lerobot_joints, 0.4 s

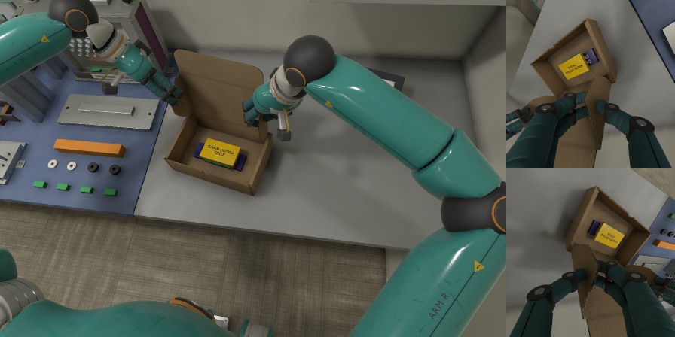R joints 119 61 -65 97 -78 77 131, 560 -46 968, 17 39 -90, -42 86 29, 7, tips 0 -15 146, 12 10 147, -12 8 146. L joints 129 74 -86 88 -57 73 93, 582 163 970, 8 -43 -90, 61 73 -29, 7, tips 0 15 146, 12 -10 147, -12 -9 146. Torso joints 354. Base. Camera 208 -162 1505, 39 17 -90, 24 -97 -8
{"right_j1.pos": 118.9, "right_j2.pos": 60.8, "right_j3.pos": -64.9, "right_j4.pos": 97.0, "right_j5.pos": -78.0, "right_j6.pos": 76.7, "right_j7.pos": 131.5, "right_grip.pos": 6, "right_thumb_x.pos": 0.0, "right_thumb_y.pos": -15.1, "right_thumb_z.pos": 145.5, "right_index_x.pos": 11.5, "right_index_y.pos": 10.1, "right_index_z.pos": 147.1, "right_middle_x.pos": -11.5, "right_middle_y.pos": 8.1, "right_middle_z.pos": 146.0, "left_j1.pos": 129.3, "left_j2.pos": 74.4, "left_j3.pos": -86.5, "left_j4.pos": 88.3, "left_j5.pos": -56.5, "left_j6.pos": 73.0, "left_j7.pos": 92.8, "left_grip.pos": 6, "left_thumb_x.pos": 0.0, "left_thumb_y.pos": 15.0, "left_thumb_z.pos": 145.5, "left_index_x.pos": 11.5, "left_index_y.pos": -10.0, "left_index_z.pos": 147.3, "left_middle_x.pos": -11.5, "left_middle_y.pos": -8.7, "left_middle_z.pos": 145.6, "t1.pos": 354.1, "forward.pos": 0.0, "left.pos": 0.0, "turn_left.pos": 0.0}

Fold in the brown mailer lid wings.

{"right_j1.pos": 121.2, "right_j2.pos": 56.7, "right_j3.pos": -64.8, "right_j4.pos": 93.9, "right_j5.pos": -77.3, "right_j6.pos": 78.1, "right_j7.pos": 133.2, "right_grip.pos": 51, "right_thumb_x.pos": 0.0, "right_thumb_y.pos": -46.2, "right_thumb_z.pos": 143.8, "right_index_x.pos": 11.5, "right_index_y.pos": 40.0, "right_index_z.pos": 145.6, "right_middle_x.pos": -11.5, "right_middle_y.pos": 35.0, "right_middle_z.pos": 147.0, "left_j1.pos": 131.1, "left_j2.pos": 72.1, "left_j3.pos": -85.9, "left_j4.pos": 89.0, "left_j5.pos": -56.4, "left_j6.pos": 73.7, "left_j7.pos": 96.6, "left_grip.pos": 51, "left_thumb_x.pos": 0.0, "left_thumb_y.pos": 46.3, "left_thumb_z.pos": 143.2, "left_index_x.pos": 11.5, "left_index_y.pos": -38.3, "left_index_z.pos": 145.3, "left_middle_x.pos": -11.5, "left_middle_y.pos": -35.5, "left_middle_z.pos": 146.8, "t1.pos": 354.2, "forward.pos": 0.0, "left.pos": 0.0, "turn_left.pos": 0.0}
